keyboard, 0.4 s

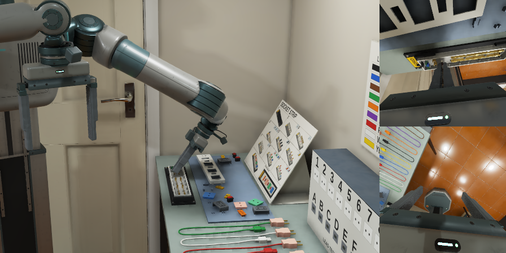R -276 369 1098, 0 100 0, -87 0 -49, 128. L -47 762 1907, -57 82 -6, 11 0 -99, 5. Base. Camera 803, 0 30 96, 100 -1 0

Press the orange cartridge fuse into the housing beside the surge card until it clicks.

L> a2 r1 w21 x4
